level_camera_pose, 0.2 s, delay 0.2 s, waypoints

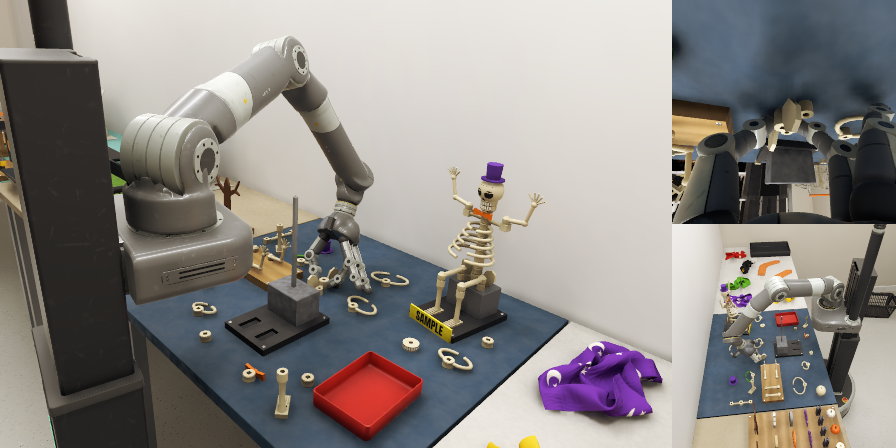R 2 608 1159, -24 85 -47, 86 -4 -51, 21, tips 0 -24 175, 30 113 167, 0 20 177, -30 113 167. Base. Camera 636, 2 37 93, 100 -5 0
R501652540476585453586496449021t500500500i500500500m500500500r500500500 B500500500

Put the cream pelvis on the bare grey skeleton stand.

R500640538471585456580496440006t500515495i500497502m500478492r500496502
